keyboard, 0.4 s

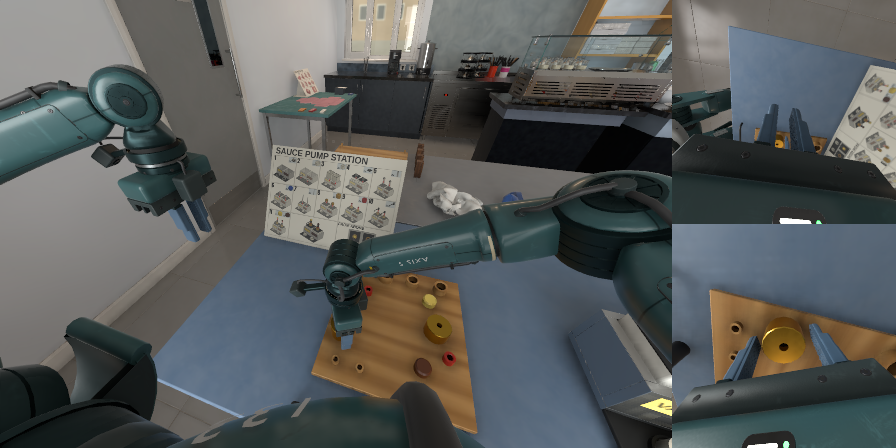R 14 487 247, 0 100 0, -18 0 98, 69. L -245 258 305, 0 100 0, 34 0 94, 17. Base. Camera 519, 0 63 78, 100 0 0

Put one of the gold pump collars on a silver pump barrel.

R> f1 x40
